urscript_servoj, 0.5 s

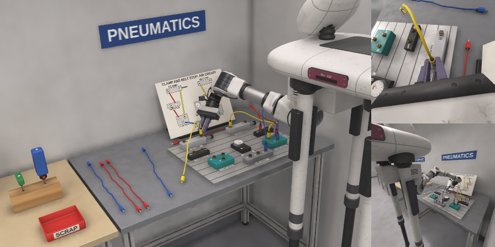R joints -21 105 126 67 84 103 31, 815 85 84, -26 66 -70, 93 37 1, 14. Torso joints 677. Base. Camera -708 1072 892, 79 -47 -39, -53 -85 -6
servoj([-0.3647, 1.8266, 2.2046, 1.1693, 1.4682, 1.8000, 0.5416])
rq_move(222)
set_torso([0.677])
set_base([0.000, 0.000, 0.0000])

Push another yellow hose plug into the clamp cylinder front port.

servoj([-0.3572, 1.7927, 2.2165, 1.1526, 1.4799, 1.7774, 0.5361])
rq_move(254)
set_base([0.000, 0.000, -0.0002])
